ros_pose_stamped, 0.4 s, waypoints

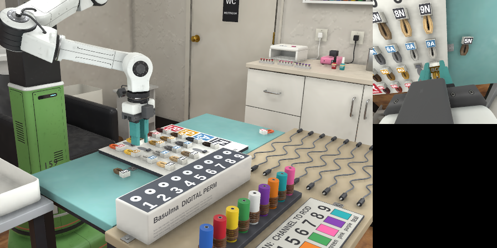R 682 -113 74, 1 0 -100, 6 -100 0, 24. Base. Camera 1502 -888 494, -60 73 -31, 77 64 2
pose: {position: {x: 0.6823, y: -0.1129, z: 0.0737}, orientation: {x: 1.000, y: 0.029, z: 0.003, w: 0.000}}
gripper: {position: 0.0242}
base: {forward: 0.0000, left: 0.0000, turn_left: 0.000}

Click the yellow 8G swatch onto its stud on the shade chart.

pose: {position: {x: 0.6600, y: -0.0536, z: 0.0454}, orientation: {x: 1.000, y: 0.003, z: 0.002, w: 0.000}}
gripper: {position: 0.0003}
base: {forward: -0.0001, left: 0.0000, turn_left: 0.000}
